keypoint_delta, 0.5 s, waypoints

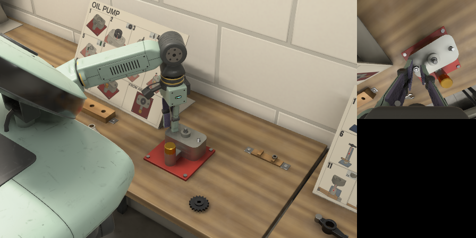R -15 834 1044, 0 100 0, 37 0 -93, 18. Base. Camera 914, 0 62 79, 100 0 0

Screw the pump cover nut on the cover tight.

R500497501479501478522501522 B500500500
